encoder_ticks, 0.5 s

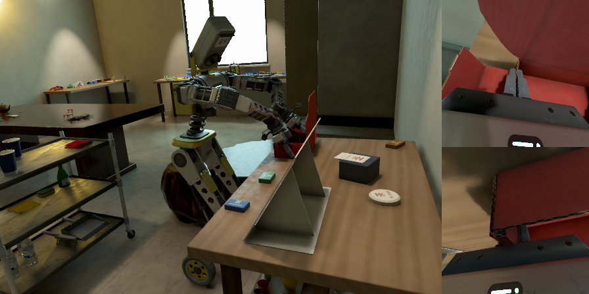R joints 91 29 -117 101 52 -58 87, 513 -104 20, 49 2 -87, -4 100 1, 9. L joints 77 37 -103 107 20 -69 -86, 544 133 56, 77 2 -64, 3 -100 0, 2. Torso joints 380. Base. Camera 872 -1549 537, -43 85 -30, 90 43 -8
3078,2378,722,3198,2640,1388,3043,9,2928,2469,874,3270,2280,1265,1074,2,380,0,0,2048

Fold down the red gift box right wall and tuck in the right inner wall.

3076,2374,707,3198,2620,1392,3065,8,2957,2503,895,3366,2325,1197,1083,64,378,0,0,2048
